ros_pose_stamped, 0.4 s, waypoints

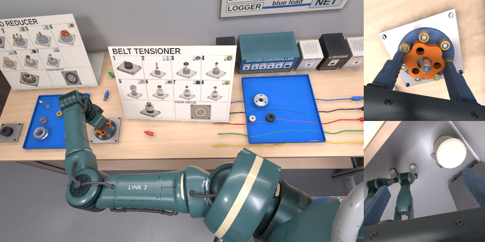R 388 -354 256, 0 0 -100, 0 -100 0, 110. L 40 744 44, 0 0 -100, -2 100 0, 61. Base. Camera -14 255 790, 28 28 -92, 52 -85 -10
right_pose: {position: {x: 0.3879, y: -0.3544, z: 0.2561}, orientation: {x: -1.000, y: 0.000, z: 0.000, w: 0.000}}
right_gripper: {position: 0.1100}
left_pose: {position: {x: 0.0396, y: 0.7442, z: 0.0437}, orientation: {x: 0.009, y: -1.000, z: 0.000, w: 0.001}}
left_gripper: {position: 0.0609}
base: {forward: 0.0000, left: 0.0000, turn_left: 0.000}

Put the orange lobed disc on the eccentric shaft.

left_pose: {position: {x: 0.0397, y: 0.7441, z: 0.0439}, orientation: {x: 0.009, y: -1.000, z: 0.000, w: 0.001}}
left_gripper: {position: 0.0759}
base: {forward: -0.0001, left: 0.0000, turn_left: 0.000}
